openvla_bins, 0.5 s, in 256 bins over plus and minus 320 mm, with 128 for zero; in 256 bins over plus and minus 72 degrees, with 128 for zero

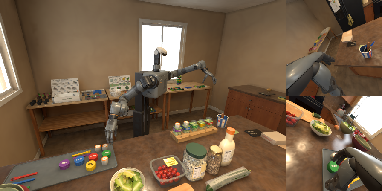R -210 301 969, 0 95 32, -22 31 -93, 62, tips 17 7 124, 27 86 125, 6 86 124, -13 40 67. L 723 -142 1526, -1 95 31, -87 -16 47, 96, tips 17 13 122, 29 -106 123, 6 -107 125, -18 -107 121. Base. Camera 701, 1 -95 -32

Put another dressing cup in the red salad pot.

107 134 134 127 138 131 165 128 128 128 128 128 128 128 128 128 128 128 128 128 128 128 128 128 128 255 128 128 128 128 128 128 128 128 128 128 128 128 128 128 128
